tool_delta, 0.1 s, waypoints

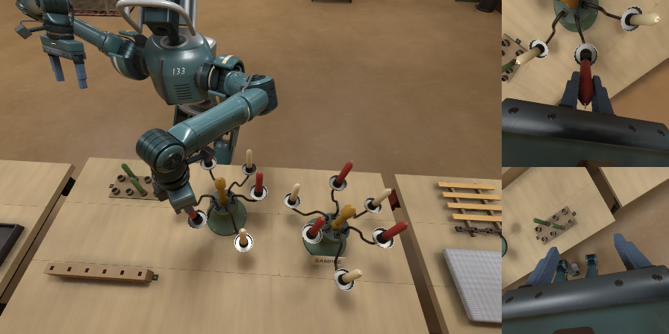R -567 462 639, -16 91 -39, -92 0 38, 85. L -151 522 242, 0 100 -1, 46 0 -89, 19. Base. Camera 846, 1 83 56, 100 -1 0

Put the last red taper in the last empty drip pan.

R501500500500500500500 L505500503500500502481 B500500500
